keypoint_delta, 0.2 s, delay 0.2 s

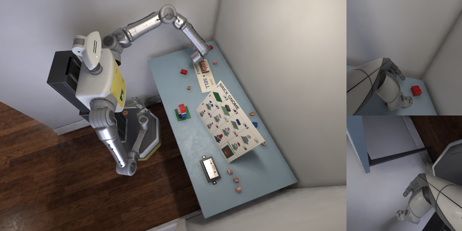R -362 1240 704, -58 -34 74, 19 83 52, 26, tips 14 21 134, 16 81 135, 7 47 80, -11 44 71. L 198 1121 1083, 66 61 44, 55 1 -83, 32, tips 13 -17 134, 16 -84 135, 7 -47 80, -11 -43 71. Base. Camera 1959, -5 91 41, 100 5 0

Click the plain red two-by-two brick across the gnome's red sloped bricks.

R500500500501504503499496499t500500500i500500500m500500500r500500500 L512516531502498504493499509t501500500i500500500m500500500r500500500 B500500500
